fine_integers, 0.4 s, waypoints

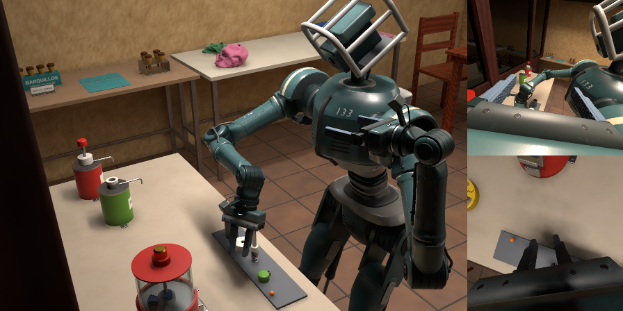R 444 32 912, 31 17 -94, 53 -85 2, 31. L 243 216 1300, 24 -97 -7, -97 -23 -8, 110. Base. Camera 935 1022 1751, -40 -80 -44, -88 47 -5
44421,3168,91239,-28926,-8335,-5336,3129,24285,21575,130031,14098,-11989,13974,11000,0,0,0

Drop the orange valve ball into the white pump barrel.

39556,12529,85155,-27975,-10173,-5340,3129,24282,21594,130026,14095,-11987,13977,11000,-22,-13,0
